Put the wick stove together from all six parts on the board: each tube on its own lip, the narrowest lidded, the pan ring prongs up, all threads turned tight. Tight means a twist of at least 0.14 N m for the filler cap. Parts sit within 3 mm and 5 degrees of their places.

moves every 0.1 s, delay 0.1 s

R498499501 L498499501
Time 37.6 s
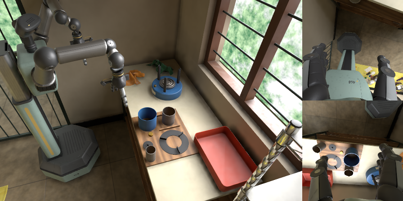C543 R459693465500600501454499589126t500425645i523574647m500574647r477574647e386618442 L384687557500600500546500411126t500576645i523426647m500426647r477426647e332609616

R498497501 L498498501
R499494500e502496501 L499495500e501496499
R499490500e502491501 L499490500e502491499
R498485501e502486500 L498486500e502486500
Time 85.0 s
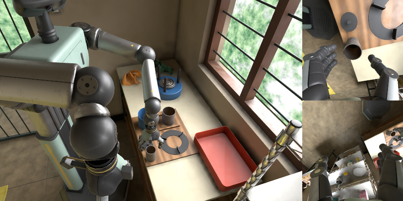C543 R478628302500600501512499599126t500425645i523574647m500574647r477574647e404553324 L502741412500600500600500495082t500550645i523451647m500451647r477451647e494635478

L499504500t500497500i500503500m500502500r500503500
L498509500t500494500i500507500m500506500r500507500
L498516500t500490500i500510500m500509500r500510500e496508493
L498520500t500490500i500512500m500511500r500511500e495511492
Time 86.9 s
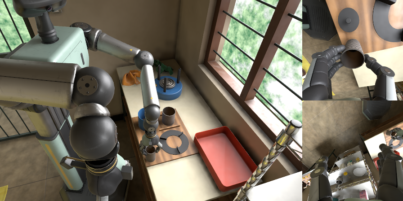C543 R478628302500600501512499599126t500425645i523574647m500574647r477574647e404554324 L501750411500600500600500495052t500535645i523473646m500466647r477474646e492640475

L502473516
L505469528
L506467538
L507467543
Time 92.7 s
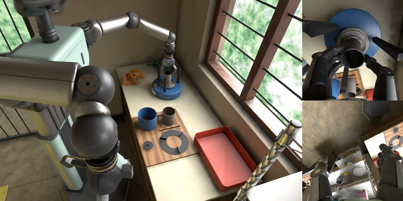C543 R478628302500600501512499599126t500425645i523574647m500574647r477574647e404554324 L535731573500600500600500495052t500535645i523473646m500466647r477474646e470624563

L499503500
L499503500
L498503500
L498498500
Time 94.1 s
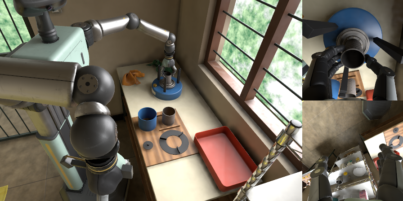C543 R478628302500600501512499599126t500425645i523574647m500574647r477574647e404554324 L535733573500600500600500495055t500537645i523473646m500465647r477474646e470625562

L499492499t500501500i500499500m500499500r500498500
L499486500t500502500i500497500m500497500r500496500
L499482500t500507500i500490500m500493500r500490500
L498485499t500510499i500485500m500491499r500485500
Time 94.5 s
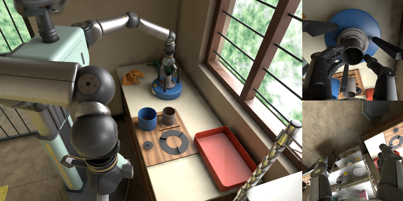C543 R478628302500600501512499599126t500425645i523574647m500574647r477574647e404554324 L535729573500600500600500495058t500539645i523471646m500463647r477471646e469623563

L499490499t500509500i500486500m500492499r500486500
L499495500t500505500m500496499
L499497500m500499500r500495500
hold
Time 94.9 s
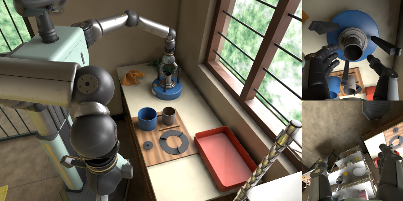C543 R478628302500600501512499599126t500425645i523574647m500574647r477574647e404554324 L535726573500600500600500495074t500547645i523456646m500455646r477457646e468621564

hold
L498495495t500498500i500502500m500502500r500502500
L496490489500501500500t500494500i500506500m500505500r500506500
L492488475500502500500t500491500i500509500m500509500r500509500
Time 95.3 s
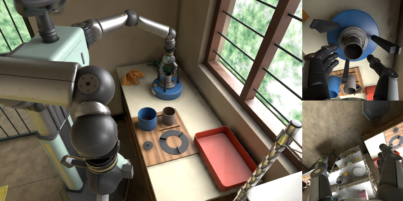C543 R478628302500600501512499599126t500425645i523574647m500574647r477574647e404554324 L535725572500600500600500495073t500547645i523456646m500456647r477456646e468621564

L488490462500503500500t500488500i500511500m500511500r500511500
L486492453500503500500t500488500i500512500m500512500r500512500
L484495447500503500500t500488500i500511500m500512500r500511500
L484498445500504500500t500497500i500501500m500502500r500502500
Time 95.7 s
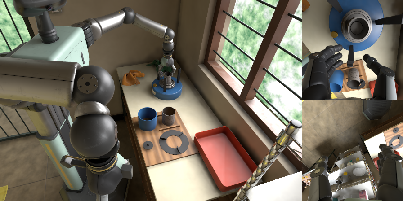C543 R477628302500600501512499599126t500425645i523574647m500574647r477574647e404554324 L530721555500600500600500491050t500535645i523468646m500467647r477468646e464618568

L484500445500504500500t500488497i500506499m500506499r500506499e507497494
L484501447500503501500t500498500i500501500m500502500r500502500
L485502447499504501500i500500501m500501500r500501500
L484503448499504500500t500490498i500505499m500506499r500505499
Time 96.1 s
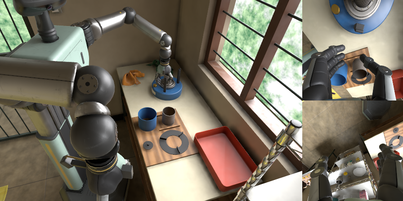C543 R478628302500600501512499599126t500425645i523574647m500574647r477574647e404553324 L524721531500600501599500486037t500528644i523473646m500473646r477473646e466617566

L484504446499504500500t500500501i500500501m500501500r500501500
L484505447500504500500t500496500i500502500m500502500r500502500
L484506447500504500500t500504501m500499501r500499501e525502475
L485506448500503500500
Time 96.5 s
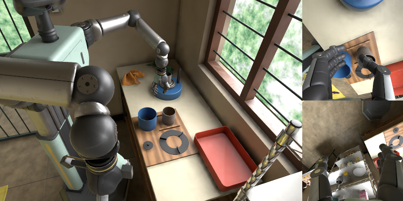C543 R478628302500600501512499599126t500425645i523574647m500574647r477574647e404553324 L518724508500600500598500479033t500525644i523473647m500475646r477475646e473619560

L486507449500503500500
L484509447499504501500
L485509448499504500500
L485510449500504500500
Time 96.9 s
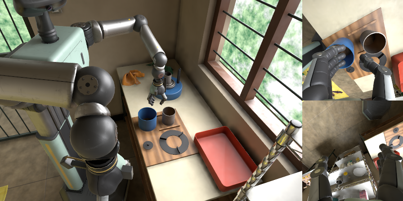C543 R478628302500600501512499599126t500425645i523574647m500574647r477574647e404554324 L512727484500600500597500474036t500527645i523474647m500474647r477474647e483622547

L484512449500504500500e521510457
L486513450500504500500
L486515451500503500500
L486518451499503500500
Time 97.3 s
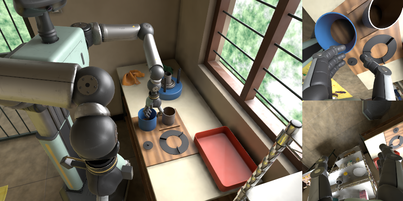C543 R478628302500600501512499599126t500425645i523574647m500574647r477574647e404554324 L505733462500600501595500469036t500528645i523474647m500474647r477474647e492627529

L486520452499504500500
L486524453499504500500
L488528458500504499500
L490534468500504499500
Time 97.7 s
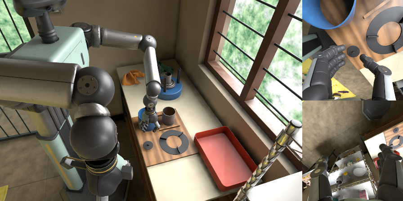C543 R478628302500600501512499599126t500425645i523574647m500574647r477574647e404554324 L500743440499600500593501464036t500528645i523474647m500474647r477474647e496635508

L494534479e495520471
L496528491499501500500
L499517498
L499508502
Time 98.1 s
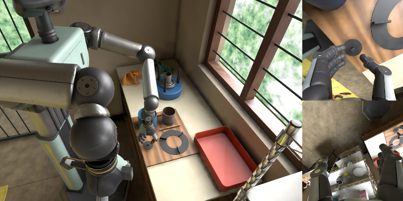C543 R478628301500600501512499599126t500425645i523574647m500574647r477574647e404554324 L497756432500600500592500461036t500528645i523474647m500474647r477474647e494644495

hold
L499499501
hold
hold
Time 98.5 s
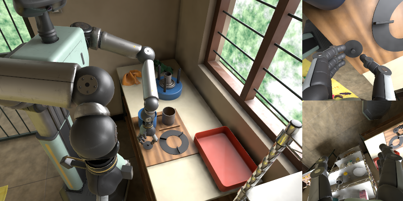C543 R477628302500600501512499599126t500425645i523574647m500574647r477574647e404554324 L497758432500600500592500460036t500528645i523474647m500474647r477474647e494645495

hold
hold
L500500502
hold
hold
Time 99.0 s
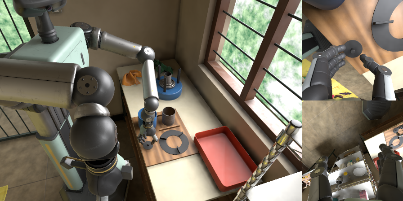C543 R478628302500600501512499599126t500425645i523574647m500574647r477574647e404554324 L498758432500600500592500460036t500528645i523474647m500474647r477474647e494645495

hold
L499502501t500497500i500503500m500504500r500504500
L499506502t500494500i500507500m500508500r500507500
L499511502t500490500i500510500m500511500r500510500
L500514501t500489500i500512500m500512500r500511500
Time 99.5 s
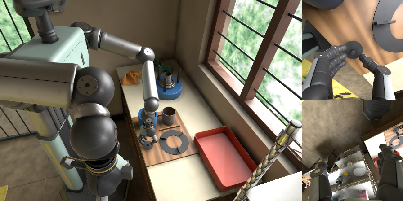C543 R477628302500600501512499599126t500425645i523574647m500574647r477574647e404554324 L498760433500600500592500461029t500525645i523477647m500478647r477478647e493646495

L500512501t500489500i500510500m500506500r500505500
L499508501t500496501i500505500m500506500r500505500
L499504501t500496501i500504500r500504500
L499501501500501500500t500499499i500501499m500503499r500502499
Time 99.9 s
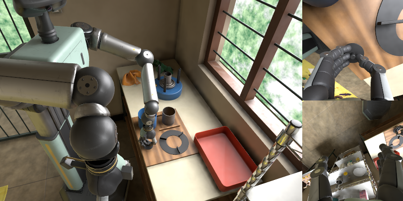C543 R478628302500600501512499599126t500425645i523574647m500574647r477574647e404554324 L498764433500600500592500460012t500516645i523488647m500486647r477486647e492649494

Lt500494497i500502499m500504498r500503499
L500501502500500500500t500491495i500504498m500506497r500504498
hold
Lt500491497i500504499m500507498r500503499
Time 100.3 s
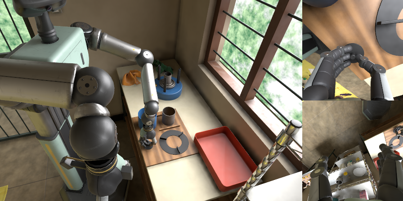C543 R478628302500600501512499599126t500425645i523574647m500574647r477574647e404554324 L498765433500600500592500460010t500514644i523490645m500487646r477490646e492649494

Lm500508498
Li500501500
Lr500501500
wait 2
L499494502
L499486502
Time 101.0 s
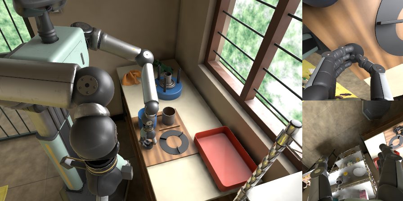C543 R477628302500600501512499599126t500425645i523574647m500574647r477574647e404554324 L498765433500600500592500460009t500513644i523493645m500486647r477492645e492649494

L500473503500501499500t500494498m500510497
L500462507t500497499i500499501m500509498r500499501
L503455515500502500500t500499500i500498501m500508498r500498501
L505453523t500497499i500499501
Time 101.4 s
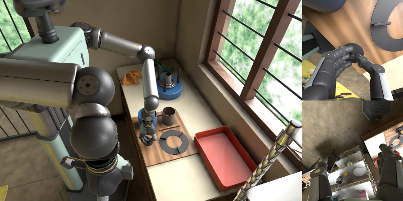C543 R478628302500600501512499599126t500425645i523574647m500574647r477574647e404554324 L498754434501600500591499459009t500513644i523493645m500486648r477492645e494643497

L507457531500502501500t500495498m500508497r500500499
L508462537500502501500i500501500m500508497r500501500e501470536
L510467541500502500500t500493497i500501499
L510471544500502500500i500502499m500509497r500501500
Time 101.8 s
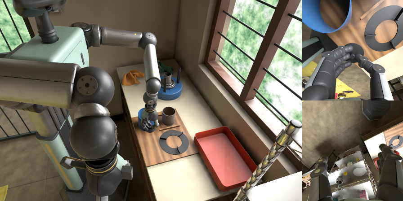C543 R478628302500600501512499599126t500425645i523574647m500574647r477574647e404554324 L501736446500600500590500457010t500514645i523492646m500486648r477492645e496630512

L511475546500502500500t500493497
L512477547500502500500t500492497m500510496r500501499
L512479549500502500500
L512482549500502500500
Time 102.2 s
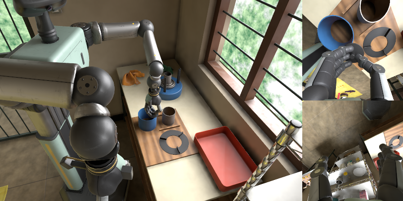C543 R478628302500600501512499599126t500425645i523574647m500574647r477574647e404554324 L507724466500600500589499454009t500513644i523493645m500486648r477492645e491621531

L512485550
L512486550500502500500t500495498e479488532
L513487551t500497499i500498501m500509497r500498501e479489528
L513488551501502500500t500498499m500508497e479491527
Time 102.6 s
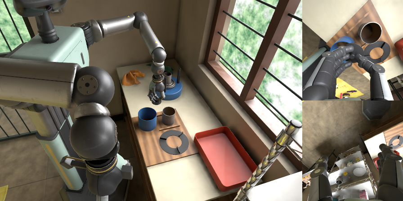C543 R478628302500600501512499599126t500425645i523574647m500574647r477574647e404554324 L512718487500600500587499451009t500513644i523494645m500486648r477493645e482616548

L513490551501502500500
L513491551500502500500
L513493551500502500500
L513494551500502500500t500496499
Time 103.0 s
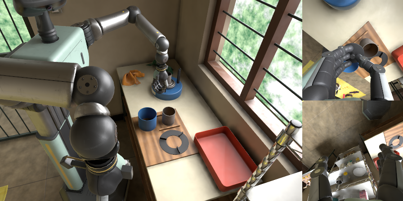C543 R478628302500600501512499599126t500425645i523574647m500574647r477574647e404553324 L518713509500600500586500449010t500514645i523492646m500487647r477491645e472613560

L513495551
L513495552500502499500
L513497552e491498506
L513498552501502500500e495498504
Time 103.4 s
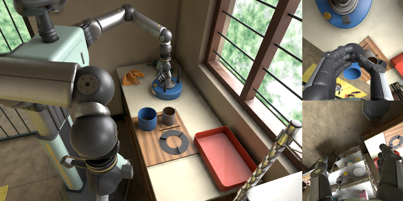C543 R478628302500600501512499599126t500425645i523574647m500574647r477574647e404553324 L524711532500600499584500446010t500514645i523492646m500487647r477491645e464613567

L514499552501502500500e498499502
L514501550500502499500e502499498
L513504551501502499500e506502495
L512506547501502500500
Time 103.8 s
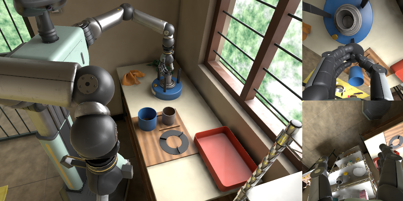C543 R478628302500600501512499599126t500425645i523574647m500574647r477574647e404554324 L531711555500600499583500444010t500514645i523492646m500487647r477491645e463613568

L509511537
L506514526500501499500m500507498
L503514513
L500512504
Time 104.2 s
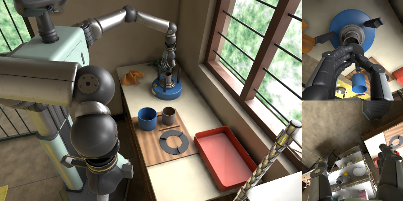C543 R478628302500600501512499599126t500425645i523574647m500574647r477574647e404554324 L535716571500600499582500442010t500514645i523492646m500487647r477491645e466615566

L498506499
L498501499t500497499
hold
hold
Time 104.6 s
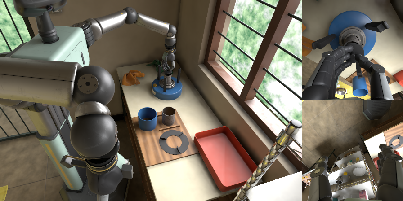C543 R477628302500600501512499599126t500425645i523574647m500574647r477574647e404554324 L535720572500600500581500442010t500514645i523492646m500487648r477491645e467617565

hold
hold
L499499499
L499499498
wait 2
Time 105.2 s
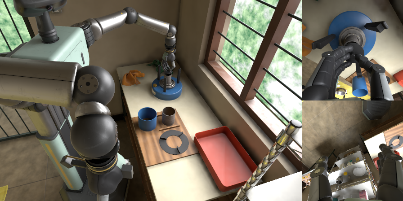C543 R478628302500600501512499599126t500425645i523574647m500574647r477574647e404554324 L536720572500600500582500442010t500514645i523492646m500487648r477491645e467617565

hold
L498499500
L498501501
L498502502
L499503502
L499503501
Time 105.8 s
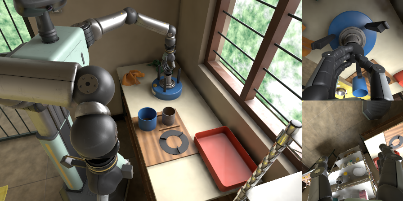C543 R478628302500600501512499599126t500425645i523574647m500574647r477574647e404554324 L535721573500600500582500442010t500514645i523492646m500487648r477491645e467618565

L498504500
L498504499
L499503499
L499503500
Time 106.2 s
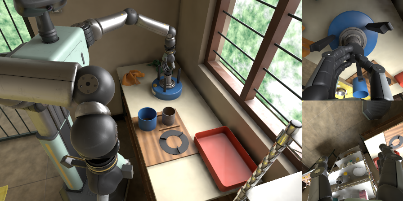C543 R478628302500600501512499599126t500425645i523574647m500574647r477574647e404554324 L535723573500600500582500442010t500514645i523492646m500487648r477491645e468619565

L499503500
L499503500
L499504499
L498504500
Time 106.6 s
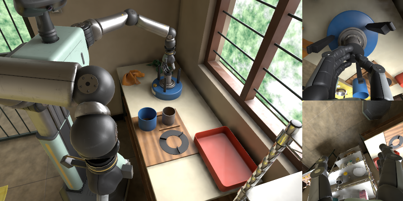C543 R478628302500600501512499599126t500425645i523574647m500574647r477574647e404554324 L535725573500600500581500442010t500514645i523492646m500487648r477491645e468619564

L498503500
hold
L499499500
Lt500495498
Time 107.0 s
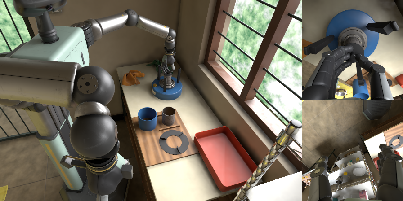C543 R477628302500600501512499599126t500425645i523574647m500574647r477574647e404554324 L535726573500600500581500442010t500515645i523492646m500487647r477491645e468620564

L499499500
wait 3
Lt500497499m500505498
Lt500499500m500502500
Lt500501500m500499500
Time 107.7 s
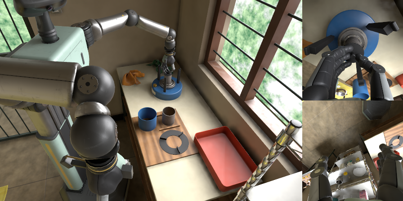C543 R478628302500600501512499599126t500425645i523574647m500574647r477574647e404554324 L535726573500600500581500442010t500515645i523492646m500487648r477491645e468620564

L499498500i500499500r500499500
L499493500t500501500i500498500m500499500r500498500
L499486498t500501500m500499500
L498477491t500503500i500496500m500497500r500496500
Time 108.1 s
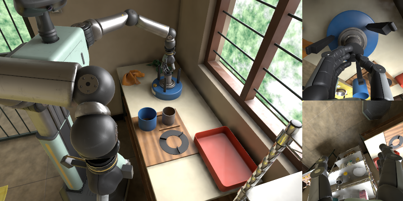C543 R478628302500600501512499599126t500425645i523574647m500574647r477574647e404554324 L536724573500600500581500442013t500516645i523491646m500486648r477490645e468620564

L497471482t500506499i500491500m500493499r500492500
L497474468t500509500i500488501m500491499r500488501
L497482455t500511500i500486501m500489499r500486501
L497489447t500512500i500486501m500489500r500486501
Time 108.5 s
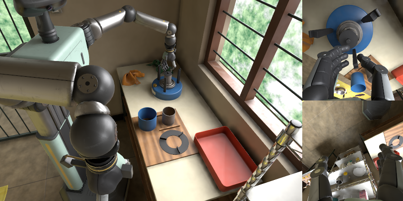C543 R477628302500600501512499599126t500425645i523574647m500574647r477574647e404554324 L535714563501600500582499442025t500522645i523482646m500479647r477482646e465615566

L497495446t500513500i500486501m500488500r500487501
L497499445500500501500t500513500i500487500m500488500r500487500
L497502447t500513500i500487500m500488500r500487500e517498485
L496505445t500513500i500488500m500488500r500487500e519499482
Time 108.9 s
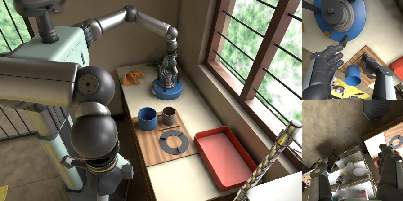C543 R478628302500600501512499599126t500425645i523574647m500574647r477574647e404554324 L534712539500600500582500442052t500535645i523466647m500466647r477467647e468614564

L496507446t500513500i500488500m500488500r500488500
L496509447t500513500i500488500m500488500r500488500
L497511448t500513500i500488500m500488500r500488500
L498514449t500513499i500488499m500488499r500488499
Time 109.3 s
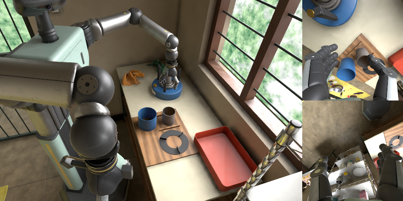C543 R478628302500600501512499599126t500425645i523574647m500574647r477574647e404553324 L533716516500600500582500442079t500549646i523452647m500452647r477452647e476615556

L497517450t500514499i500488499m500488499r500488499
L497521451t500512500i500489500m500489500r500489500
L497525455t500508500i500492500m500492500e521513466
L497530465t500505500
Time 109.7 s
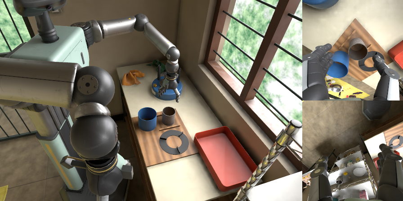C543 R478628302500600501512499599126t500425645i523574647m500574647r477574647e404553324 L532725494500600500582500442108t500564645i523438647m500438647r477438647e485620544

L498531477t500502500
L499525489t500500499
L499516498
L498508502
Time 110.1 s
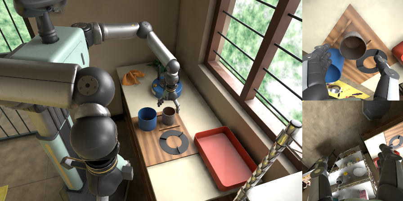C543 R478628301500600501512499599126t500425645i523574647m500574647r477574647e404554324 L532737485500600500582500442112t500565645i523436647m500436647r477436647e490626534

L499502501
hold
hold
hold
hold
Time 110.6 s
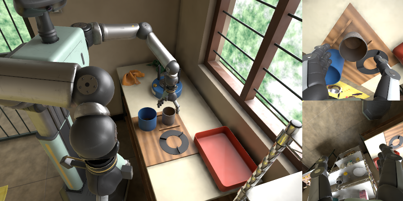C543 R477628302500600501512499599126t500425645i523574647m500574647r477574647e404554324 L532738485500600500581500442111t500565644i523436647m500436647r477436647e490627534

L499499502
hold
L499500502
hold
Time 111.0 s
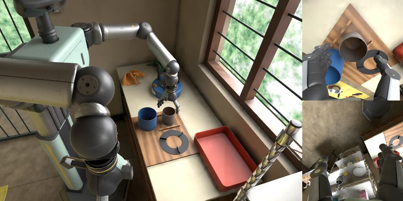C543 R478628302500600501512499599126t500425645i523574647m500574647r477574647e404554324 L532738485500600500581500442111t500565644i523436647m500436647r477436647e490627534

hold
hold
L499504501t500496501i500503500m500503500r500503500
L500509501t500493501i500506500m500507500r500506500
L500516501t500489501i500509500m500510500r500510500
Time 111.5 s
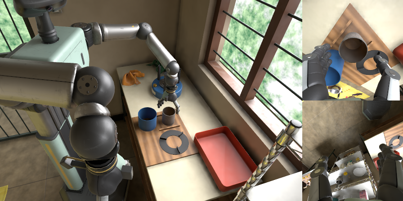C543 R478628302500600501512499599126t500425645i523574647m500574647r477574647e404554324 L532740486500600500581500442109t500564645i523438647m500437647r477437647e490628534

L500519501t500490500i500511500m500511500r500511500
L500517502t500492500i500511500m500511500r500511500
L499512502t500495500i500511500m500510500r500511500
L499506500t500495500i500504500m500505500r500505500
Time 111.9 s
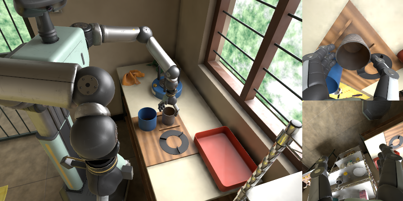C543 R478628302500600501512499599126t500425645i523574647m500574647r477574647e404554324 L533747486500600500581500442087t500554645i523450647m500450647r477449647e490632532

Lt500499500i500504500m500499500r500505500
Lm500503500r500501500
Lt500492501i500505500m500508500r500505500
Lt500485500i500508500m500511500r500507500
hold
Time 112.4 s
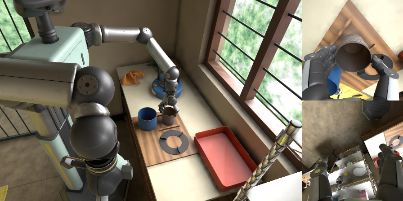C543 R478628302500600501512499599126t500425645i523574647m500574647r477574647e404554324 L533748486500600500581500442084t500553645i523455647m500451646r477456647e490633531

Lt500481499i500511499m500516499r500510499
Li500511499m500517499r500510499
L499499501500501500500t500481499i500512499
Lt500482499i500510499m500516499
L499499501500500500500t500484499i500509499m500515499r500507499
L499498501t500486500i500508500m500514500r500506500
